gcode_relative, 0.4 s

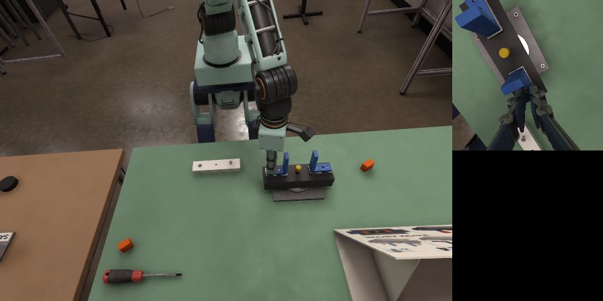R 498 137 103, 1 0 -100, 97 -23 1, 10. Base. Camera 925 68 705, -63 -8 -77, 0 99 -10

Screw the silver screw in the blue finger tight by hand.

G91 G1 X-3.8 Y2.4 Z-0.1 A0.0 B0.0 C-31.9 S0.0
